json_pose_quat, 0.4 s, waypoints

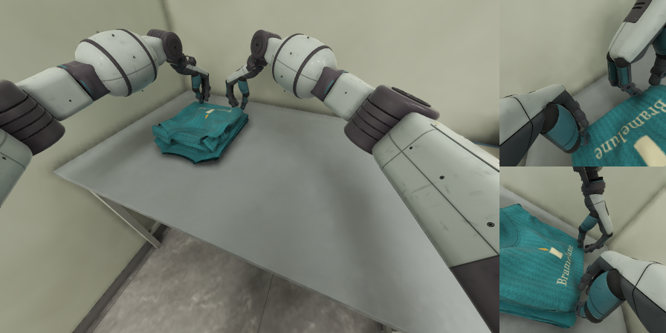R 985 82 879, 0 -1 -100, 51 86 -1, 24, tips 22 36 153, 30 80 155, 6 80 154. L 1029 253 884, 0 0 -100, -94 34 0, 8, tips 22 -43 153, 30 -71 155, 6 -72 154. Base. Head 2 46. Camera 260 3 1223, 70 3 -72, 4 -100 0
{"right": {"position": [0.985, 0.082, 0.879], "rotation": [0.001, -0.266, -0.964, 0.003], "gripper": 0.024, "thumb": [0.022, 0.036, 0.153], "index": [0.030, 0.080, 0.155], "middle": [0.006, 0.080, 0.154]}, "left": {"position": [1.029, 0.253, 0.884], "rotation": [0.001, -0.573, 0.819, 0.000], "gripper": 0.008, "thumb": [0.022, -0.043, 0.153], "index": [0.030, -0.071, 0.155], "middle": [0.006, -0.072, 0.154]}, "base": [0.000, 0.000, 0.000], "head": [0.039, 0.800]}

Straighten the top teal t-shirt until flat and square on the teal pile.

{"right": {"position": [0.965, 0.082, 0.919], "rotation": [0.002, -0.272, -0.962, 0.004], "gripper": 0.010, "thumb": [0.022, 0.046, 0.151], "index": [0.030, 0.071, 0.153], "middle": [0.006, 0.073, 0.153]}, "left": {"position": [1.008, 0.262, 0.914], "rotation": [0.004, -0.574, 0.819, -0.001], "gripper": 0.014, "thumb": [0.022, -0.042, 0.153], "index": [0.030, -0.075, 0.155], "middle": [0.006, -0.075, 0.154]}, "base": [0.000, 0.000, 0.001]}
